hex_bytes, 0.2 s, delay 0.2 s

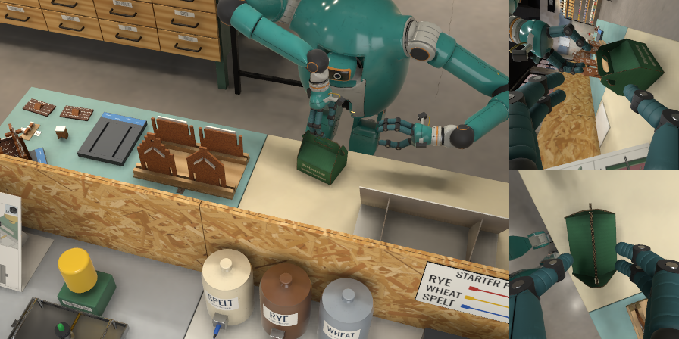R 176 1418 1395, 14 97 -19, -59 -7 -81, 50, tips 0 -34 146, 12 33 147, -12 33 146. L 353 1425 1365, -97 14 20, 17 97 14, 70, tips 0 44 145, 12 -43 146, -12 -42 146. Base. Camera 2454, -2 76 65, 100 3 0

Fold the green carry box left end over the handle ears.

6D68267227C69F38B599F800800800800800800800800800800800800800800800724800800800800800800800800800800800800
